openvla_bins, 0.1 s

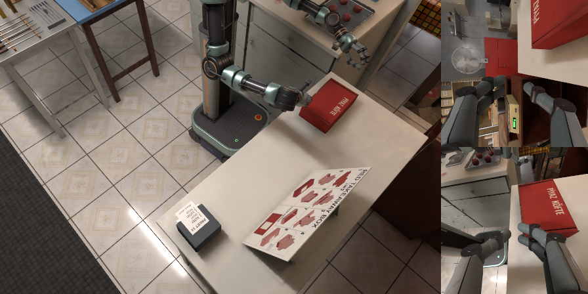R 331 -211 1300, 44 -20 88, 72 67 -21, 10, tips 0 -14 145, 12 13 147, -12 13 147. L 625 -371 1420, 46 87 -19, -14 28 95, 30, tips 0 24 145, 12 -23 146, -12 -23 146. Base. Camera 2024, 1 -49 -87

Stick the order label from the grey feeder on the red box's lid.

128 128 128 128 128 128 20 128 128 128 128 128 128 128 128 128 128 128 128 128 128 128 60 128 128 128 128 128 128 128 128 128 127 122 126
